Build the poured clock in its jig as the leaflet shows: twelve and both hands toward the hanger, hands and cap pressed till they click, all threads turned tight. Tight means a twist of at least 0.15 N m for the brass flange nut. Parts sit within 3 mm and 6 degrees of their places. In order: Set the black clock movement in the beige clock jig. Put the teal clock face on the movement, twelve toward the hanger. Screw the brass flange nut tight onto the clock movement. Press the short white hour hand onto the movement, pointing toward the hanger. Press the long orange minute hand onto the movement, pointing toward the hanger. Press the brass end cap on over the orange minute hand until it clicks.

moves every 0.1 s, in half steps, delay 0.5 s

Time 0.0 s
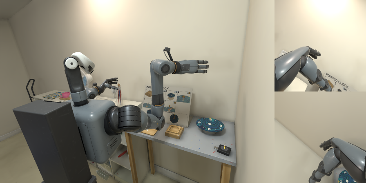C517 R576527436556517581582503442096t517487622i529606624m506607625r482607621e517605429 L453558504596518519510541409096t517513622i529394624m506393625r482393621e347622454

hold
R500496500 L500496500
R500486500e500488500 L500486500e500488500
R500474500e500474500 L500474500e500474498
R500462498e500464500 L500462498e498462498
R498454498e502454502 L500454498e500456504
R500446500e504446504 L500446500e504452510
R500452500e502452502 L500452500e502456504
R500456500e502456500 L500456500e500456502
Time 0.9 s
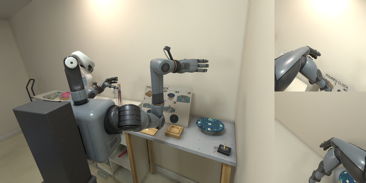C517 R576524437556517581582503442096t517487622i529606624m506607625r482607621e518602429 L453555505596518519510541409096t517513622i529394624m506393625r482393621e347619455

R500458500e500458500 L500456500e500458500
R500458500e500458500 L498458500e500458500
R500462500e498462500 L500462500e498460498
R500462500e498462500 L500462500e500460498
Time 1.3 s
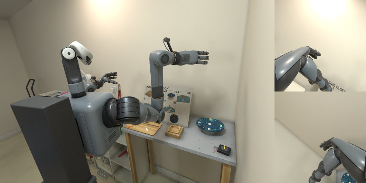C517 R576513436556517581582503442096t517487622i529606624m506607625r482607621e518592430 L453544504596518519510541409096t517513622i529394624m506393625r482393621e348609456

R500460500e498460500 L500460500e500460498
R500458500e500458500 L500458498e500460500
R500458498e502458500 L500458498e500460500
R500460498e500460498 L500460500e500460498
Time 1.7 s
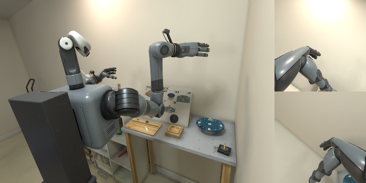C517 R576504436556517581582503442096t517487622i529606624m506607625r482607621e518583430 L453535504596518519510541409096t517513622i529394623m506393625r482393621e347600456

R500460500e500460500 L500460500e500458498
R500462500e498464498 L500462500e498460496
R500470500e494472494 L500470500e496464490
R500486500e494486496 L500486500e496480490
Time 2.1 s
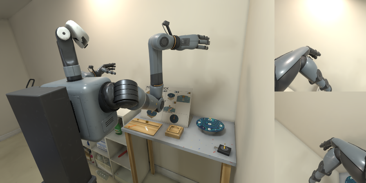C517 R576495436556517581582503442096t517487622i529606624m506607625r482607621e518574430 L453526504596518519510541409096t517513622i529394624m506393625r482393621e348591456

hold
hold
hold
hold
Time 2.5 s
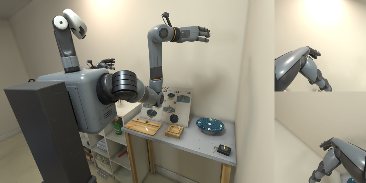C517 R576487437556517581582503442096t517487622i529606624m506607625r482607621e518566429 L453519504596518519510541409096t517513622i529394624m506393625r482393621e347583455

hold
R498498498 Lm500501500
Lm500515500r501508501
Lm500547486r503537497
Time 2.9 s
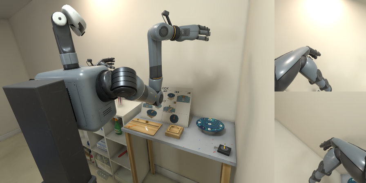C517 R576487437556517581582503442096t517487622i529606624m506607625r482607621e517566429 L453518504596518519510541409096t517513622i529394623m506393625r482393621e347582454

Li500501500m500554466r505562472
Lm500540455r504553453
Lm500517466r501526453
hold
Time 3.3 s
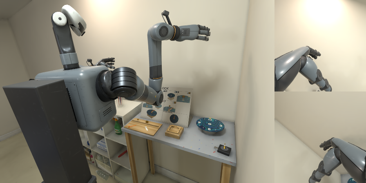C517 R576487436556517581582503442096t517487622i529606624m506607625r482607621e517566429 L453518504596518519510541409096t517513622i529394623m506398625r482395621e347582454

Lr500500491
Lr500499497
R492498506500498500500 L498498502496504488500t500495502i499510502m500500499
R480498513500494500500 L494496506491512468500t500489502r500500499
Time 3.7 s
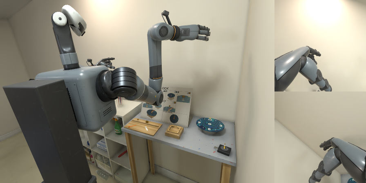C517 R576487436556517581582503442096t517487622i529606624m506607625r482607621e517565429 L453518504596518519510541409071t517513622i529395624m506455580r487460577e347582454

R459498527500486500500 L490498510486518447500i499508501
R437498544500480500500 L488500514482522433500t500494500i500504500
R420498557500476500500e465500517 L485502516480524425500t500497500i500503500
R412498563500472500500e461500517 L483506519481526423500t500498500i500502500r500500499
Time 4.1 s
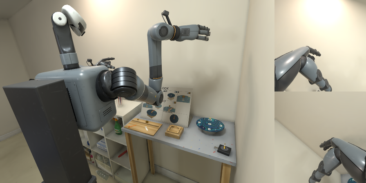C517 R575487437556517581582503443096t517487622i529606623m506607625r482607621e517565430 L453518504597515518511539409068t517512622i529398624m506456575r487459567e347583453

R410500567500468500500e455500519 L479512521479520421500t500490501i499510501m500500498r500500497
R408500567500468500500e451500518 L477518523477510421500t500498500i500501500m500501500r500500499
R408500567498468500500e451500514 L475522523475504421500t500493500i500506500m500500499r500500499
R410498567500468500500e456502511 L473526525475504421500t500504499i501495499m500500501r500500502
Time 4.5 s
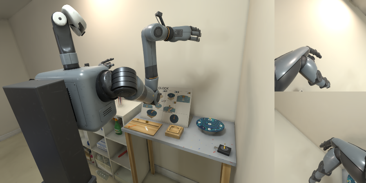C517 R563487446545516588589503454096t517487622i529606623m506607625r482607621e511565433 L450516506596472503510523403053t517501624i528407625m506456575r487460567e350590442

R410500567500468500500e478506501 L471532525473504421500
R410500567500468500500e498506496 L473538527473502421500e579520477
R416500563500472500500e504504496 L477544527473500423500e560506500
R428502556500476500500e490502500 L479550527473500423500e549500518
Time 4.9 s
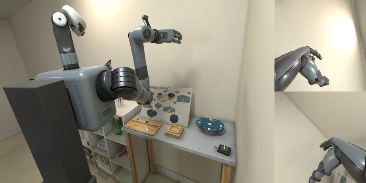C517 R542487461523517596597503476096t517487622i529606623m506607625r482607621e501566436 L444518511565424505507500400045t517496624i527412626m506457574r487460565e359596435

R445500542500480500500e486502502 L481558525471498421500e545498526
R463500525500486500500e496500502 L483564525469498423500e543494533
R482500511500492500500e506498500 L489568524469498423500e541490537
L495570520469498423500e541488541
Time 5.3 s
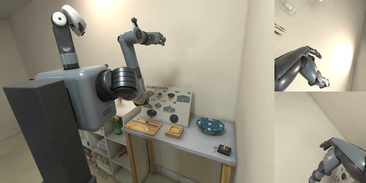C517 R522486475502516599600503498096t517487622i529606623m506607625r482607621e498567436 L437525518513403522499478402051t517499623i528408625m506456575r487460567e374600431

L502554514476498439500e531488533
L502526508487498470500e515492517
Le506498504
hold
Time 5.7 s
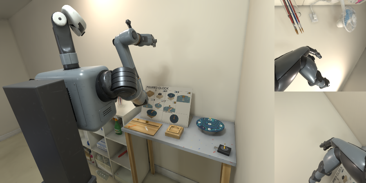C517 R513487481492516598600503508096t517487622i529606623m506607625r482607621e497568436 L431539524460419542483461409051t517500623i528408625m506456575r487460567e383599437

hold
hold
hold
R502500500 L500498500
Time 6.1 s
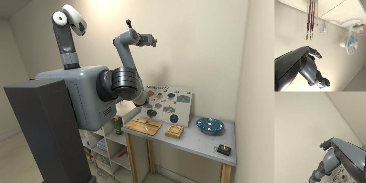C517 R513487481491516598600503508096t517487622i529606623m506607625r482607621e497568436 L430548526440438550473457414051t517500623i528408625m506456575r487460567e387597442

hold
L500498500
hold
hold
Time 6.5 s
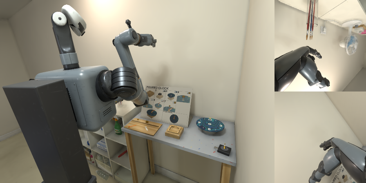C517 R513487481491516598600503508096t517487622i529606623m506607625r482607621e497568436 L430547526440438550473457414051t517500623i528408625m506456575r487460567e387597442

hold
B500500495
B501500485
B503500472
R504500498 B504500462
L506500500 B504500453
B504500445
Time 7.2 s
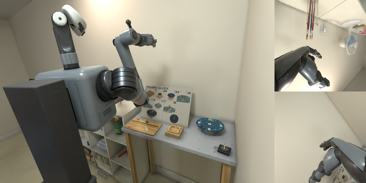C517 R513487481491516598600503508096t517487622i529606623m506607625r482607621e498568436 L430547526440438550473457414051t517500623i528408625m506456575r487460567e387597442

L502498498 B505500437
R500498496 L500498498500502500500 B506500431
L502500498 B507500425
B507499422
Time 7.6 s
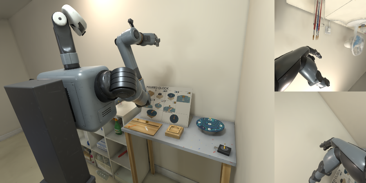C517 R522487474500516599600503500096t517487622i529606623m506607625r482607621e504568429 L443547526444438555465457417051t517500623i528408625m506456575r487460567e395597447

B507499419
B507499419
B507499420
R498500498 B506499423
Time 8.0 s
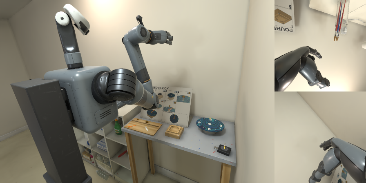C517 R540486456519516597598503481096t517487622i529606623m506607625r482607621e513568415 L472547522456438565449457425051t517500623i528408625m506456575r487460567e410597454

B506499427
B506499432
B505499439
B504499448
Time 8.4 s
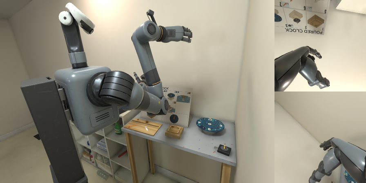C517 R557487429541516590591503458096t517487622i529606623m506607625r482607621e521568395 L507547509473438574433457439051t517500623i528408625m506456575r487460567e430597458

R498498502 L496498502 B504500457
B503500466
B502500476
R498500504 B501500487
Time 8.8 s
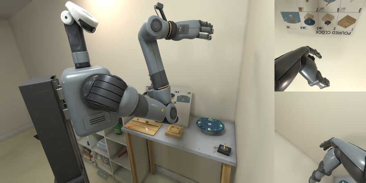C517 R566487401560516579579503439096t517487622i529606623m506607625r482607621e523568377 L535547491490438578422457455051t517500623i528408625m506456575r487460567e447597457

R498500504 L498500504500498500500
hold
hold
hold
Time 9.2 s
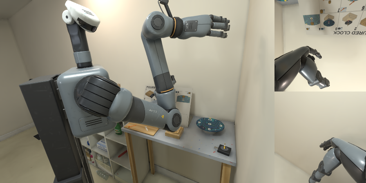C517 R568487385569516571571503430096t517487622i529606623m506607625r482607621e523568368 L548547478499438578417457465051t517500623i528408625m506456575r487460567e456597456

L500500498
hold
hold
hold
